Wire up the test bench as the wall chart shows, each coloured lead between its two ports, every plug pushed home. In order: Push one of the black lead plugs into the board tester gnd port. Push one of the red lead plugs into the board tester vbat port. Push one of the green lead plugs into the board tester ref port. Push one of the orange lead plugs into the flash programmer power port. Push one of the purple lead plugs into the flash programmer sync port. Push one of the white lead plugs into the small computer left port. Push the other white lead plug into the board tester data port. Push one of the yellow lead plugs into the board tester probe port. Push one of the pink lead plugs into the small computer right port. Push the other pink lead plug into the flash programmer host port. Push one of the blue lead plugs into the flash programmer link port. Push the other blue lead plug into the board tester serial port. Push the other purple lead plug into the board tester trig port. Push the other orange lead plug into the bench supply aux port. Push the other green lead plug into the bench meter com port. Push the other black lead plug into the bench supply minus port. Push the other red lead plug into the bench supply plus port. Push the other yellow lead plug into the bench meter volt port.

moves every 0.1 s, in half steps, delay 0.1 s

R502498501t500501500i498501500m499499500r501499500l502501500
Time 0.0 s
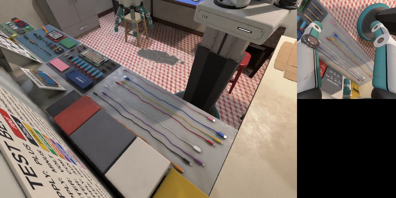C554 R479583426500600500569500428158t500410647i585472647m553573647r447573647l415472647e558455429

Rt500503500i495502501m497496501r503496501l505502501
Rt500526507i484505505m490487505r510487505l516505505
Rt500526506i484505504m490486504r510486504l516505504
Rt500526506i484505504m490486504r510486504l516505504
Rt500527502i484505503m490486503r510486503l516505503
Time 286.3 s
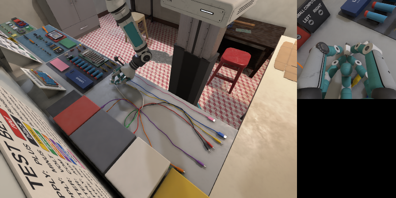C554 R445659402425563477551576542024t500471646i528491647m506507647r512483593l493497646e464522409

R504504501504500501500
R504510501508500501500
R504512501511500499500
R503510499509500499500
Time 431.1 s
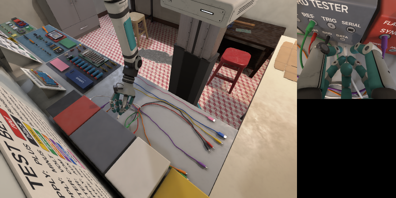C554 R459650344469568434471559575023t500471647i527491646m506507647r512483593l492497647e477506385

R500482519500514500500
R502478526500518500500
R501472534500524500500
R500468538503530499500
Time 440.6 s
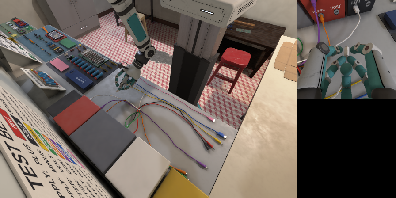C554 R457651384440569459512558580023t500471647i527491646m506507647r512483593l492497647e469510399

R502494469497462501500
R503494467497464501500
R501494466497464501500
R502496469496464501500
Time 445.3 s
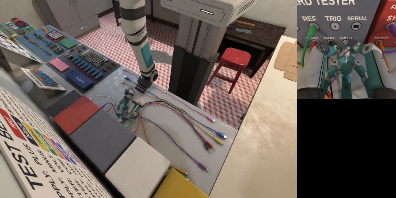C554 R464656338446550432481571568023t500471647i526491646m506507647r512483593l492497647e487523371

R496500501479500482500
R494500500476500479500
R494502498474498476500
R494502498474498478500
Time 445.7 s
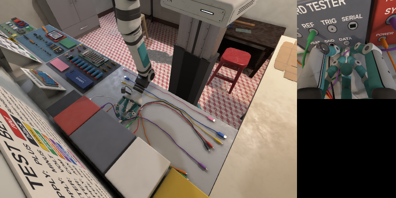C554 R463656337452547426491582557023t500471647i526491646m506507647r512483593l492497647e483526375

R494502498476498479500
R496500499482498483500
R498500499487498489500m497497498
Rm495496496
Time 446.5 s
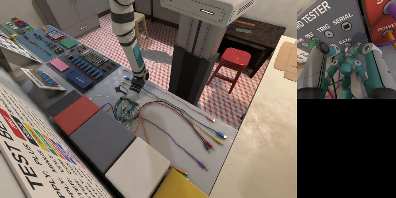C554 R462657336461539416506592540023t500471647i527491646m505506646r512483593l492497647e478531383

Rm493494495
R499498502498500499500
R498498499496500499500
R498500499494502498500
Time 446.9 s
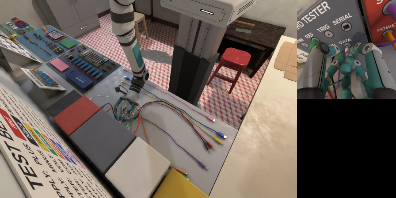C554 R462657336461539416506592540022t500471647i527491646m504506646r512483593l492497647e478531383

R498500499494502498500m494495495
R498500499494502498500m495495496
hold
Rm496495496
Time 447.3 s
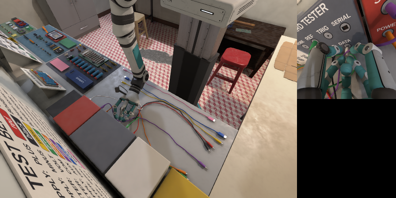C554 R461657335461536415508593536022t500471647i527491646m504506646r512483593l492497647e478533383

hold
hold
hold
hold
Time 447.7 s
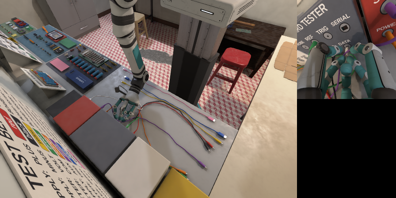C554 R461657335461536415508593536022t500471647i527491646m504506646r512483593l492496647e478533383

R502498501
Rm495495496
hold
hold
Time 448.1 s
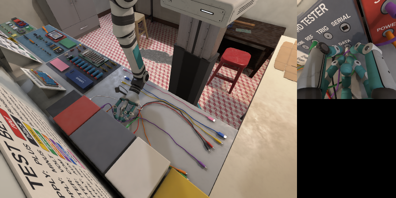C554 R461657335461536415508593536022t500471647i527491646m504506646r512483593l492496647e478533383

hold
R500498500m494495496
R498498499
R496498499
R497498497m495496496
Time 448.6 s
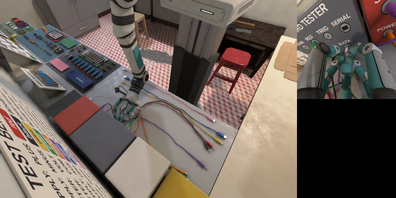C554 R461657335461536415508593536022t500471647i527491646m504506646r512483593l492497647e478533383

R497498497
R497496497500500500500m496496496
hold
Rm496495496
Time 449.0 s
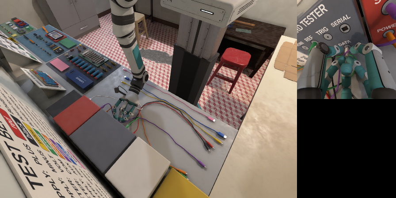C554 R461657335461536415508593536022t500471647i527491646m504506646r512483593l492497647e478533383

Rm496494496
Rm496493495
Rm496492495
hold
R500498500m497492495
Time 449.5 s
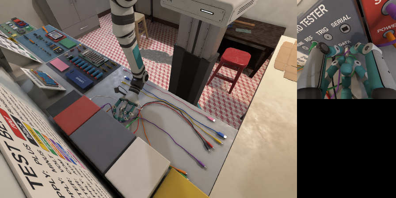C554 R461657335461536415508593536022t500471647i527491646m504506646r512483593l492497646e478533383

R501498503
hold
R501500504m496493495l502502499
Rm495494495
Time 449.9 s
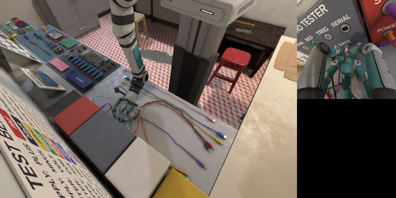C554 R461657335461536415508593536022t500471647i527491646m505505646r512483593l493496646e478533383

R500498500m494494495
R497498497m493495495
R497498497m493495496
R495498496m493495496
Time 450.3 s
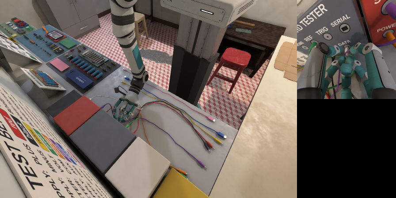C554 R461657335461536415508593536022t500471647i527491646m504506646r512483593l492497646e478533383

Rm493495496
R495498496
Rm495495496
Rm497495496
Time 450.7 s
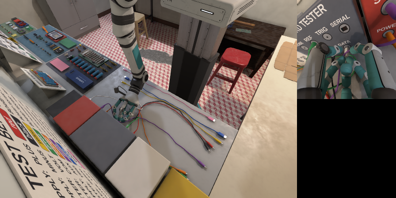C554 R460657335461536415508593536022t500471647i526491646m503506646r512483593l491497647e478533383

Rm498494496l504501498
Rm499494496
R496496494m499493496l505502498
R494496492l506503497
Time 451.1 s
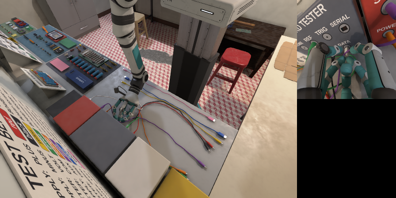C554 R460657335461536415508593536022t500471647i526491646m504506645r512483593l492497646e478533383

R493496491501500503500m498493496
R491496490m498495497l506504497
hold
hold
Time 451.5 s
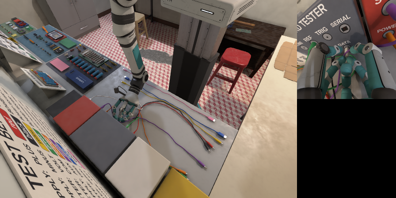C554 R460657334461537416508593537022t500471647i527491646m504506645r512483593l493498646e478532382

R494498494l506504497
R497498497497500501500l507503496
R500498500496500499500m499495498
R501498503
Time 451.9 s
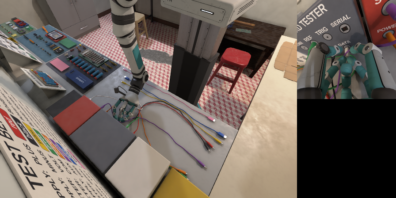C554 R461657335461536416508593537023t500471647i527491646m505507646r512483593l493498646e478533382

R502498505l501500499
R502498505
R502498505
hold
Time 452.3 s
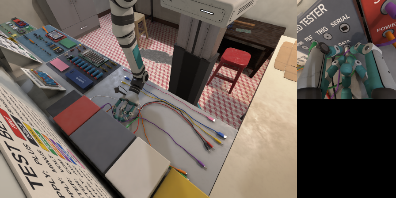C554 R461657335461536415508593536023t500471647i527491646m505506646r512483593l493497646e478533383

hold
R501498503
hold
hold
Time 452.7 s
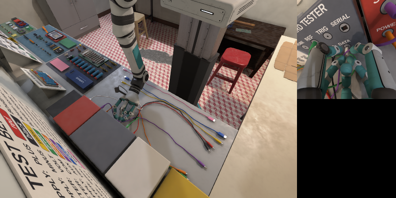C554 R461657335461536415508593536023t500471647i527491646m505506646r512483593l493496646e478533383

hold
Rm498496498
R502500501
hold
R502500501m499495498
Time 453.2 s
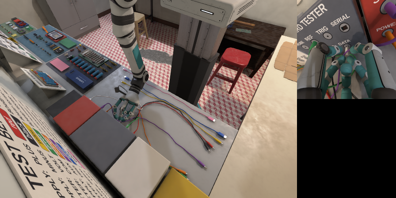C554 R461657335461536415508593536022t500471647i527491646m505505646r512483593l493496646e478533383

hold
hold
hold
R500498500
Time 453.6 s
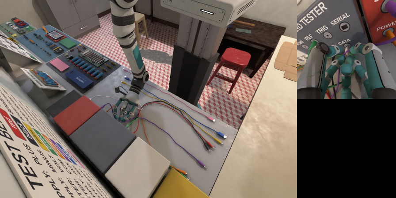C554 R461657335461536415508593536022t500471647i527491646m505505646r512483593l493496646e478533383

hold
R498500499
R499500497
R497498497m499495498
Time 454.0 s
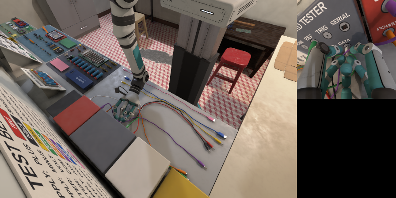C554 R461658335461536415508593536022t500471647i527491646m505505646r512483593l493496646e478534383

R495496496
R495498496
R496498494m499495498
hold
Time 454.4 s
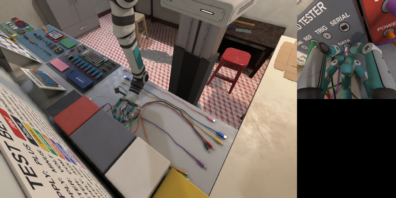C554 R461658335461536415508593536022t500471647i527491646m505505646r512483593l492496646e478534383

hold
R494496494m499496498
R492496493499500502500
R490496492
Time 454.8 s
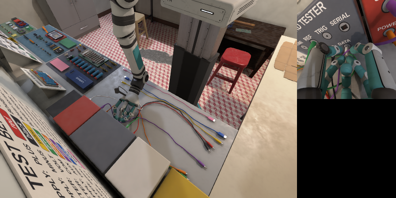C554 R461658335461536415508593536021t500471647i526491646m504505646r512483593l492496646e478533383

R489496490501500503500
hold
Rm500497499
hold
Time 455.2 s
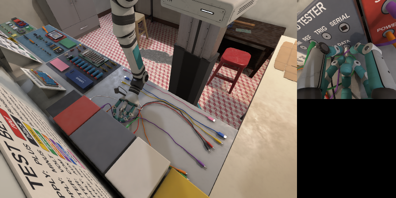C554 R460658335461537416508592537022t500471647i526491646m503505646r512483593l492496646e478533382

hold
R489496488
R488496487
R488496487m500498500l504502499
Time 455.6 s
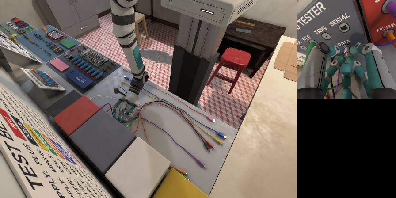C554 R460658334461537416508592537022t500471647i526491646m503506646r512483593l491497646e478533382

R486496485l506502498
Rm501497499
Rl507502497
Rl509501495
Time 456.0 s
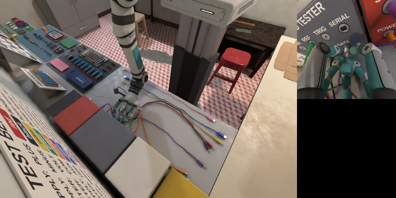C554 R460658334461537416508592537023t500471647i526491646m502508646r512483593l492498647e478533382

Rm501497500
Rl509499495
hold
hold
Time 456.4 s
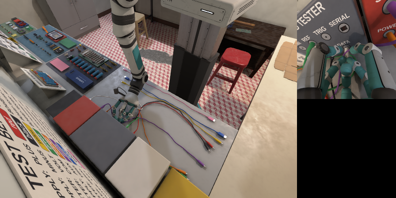C554 R460658334461537416508592538023t500471647i526491646m502508646r512483593l493498646e478533382

R489494490499500504500
R489492490
R489492488499500504500
R488492487
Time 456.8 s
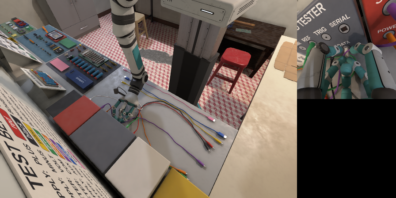C554 R460657334461537416507592538023t500471647i526491646m502508646r512483593l493498646e478533382

R488492487499500504500
hold
R493496491499500502500
hold
hold
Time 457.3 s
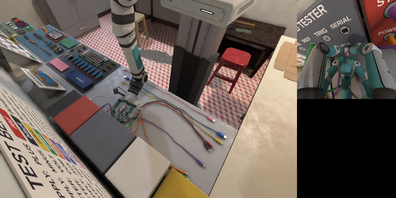C554 R459657333460538416506592538023t500471647i526491646m502508646r512483593l493497646e478532382

R491496490
R489496490
R492496493
R497498497
R499500502
R504500506l501501499
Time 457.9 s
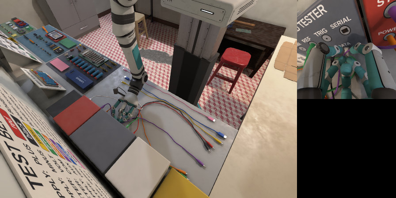C554 R459657333460538416506592538023t500471647i526491646m502507646r512483593l493497646e478532382

R504500506l502503498
R504498506l502505497
Rl501503498
Rl501502499
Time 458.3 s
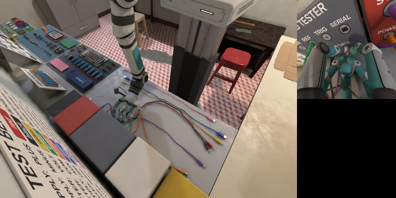C554 R460657334460537416506592538023t500471647i526491646m504507647r512483593l493496646e478533382

Rm503503500l496500501
Rl496500501
Rm503503500l496500501
Rm501501499
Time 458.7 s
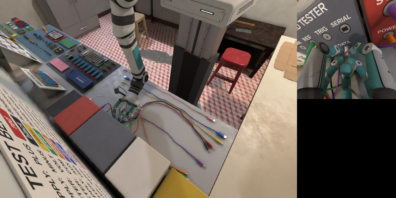C554 R460657334460537416506592538025t500471647i526491646m507509647r512483593l491496646e478533382

hold
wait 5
R501496504
R502492507502500501500
R506484513508502503500
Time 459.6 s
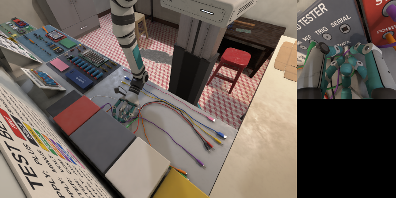C554 R460657335460537416506592538026t500471647i526491646m507510646r512483593l489496647e478533382

R511476518513504505500
R515470524519506507500
R518466527525508507500
R519466532529512508500
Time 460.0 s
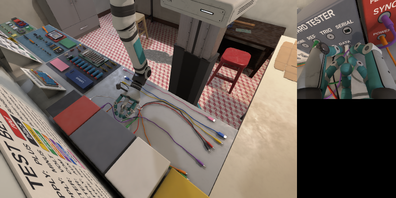C554 R462652339456545422504587548026t500471647i526491646m507510646r512483593l489496647e479525380

R519468536529516508500
R518474540524520504500
R513478541520526503500
R508484543516532503500
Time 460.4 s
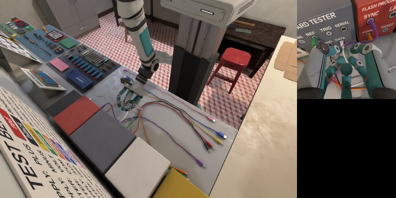C554 R466646347445556438508577563026t500471647i526491646m507510646r512483593l489496647e485512373

R508486545514534503500
R507488547512536502500
R506488544512536502500
R504490544513536500500
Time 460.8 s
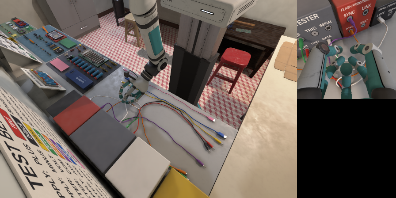C554 R467644357432560459522571567026t500471647i526491646m507510646r512483593l489496647e494507366

R503490546513536500500
R504490544511536499500
R506494542510536497500
R507498541508536494500
